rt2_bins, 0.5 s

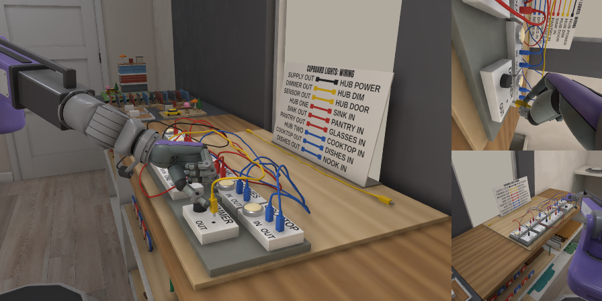R 384 -731 936, 6 -80 -59, 100 0 9, 0, tips 16 40 122, 16 64 122, 7 33 72, -8 29 65, -17 30 58. Base. Camera 98 -1245 1212, 51 81 -30, 84 -54 -1

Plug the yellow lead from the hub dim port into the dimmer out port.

0 127 128 122 128 128 128 254 128 129 127 128 128 128 128 128 128 128 128 128 128 128 128 128 128 128
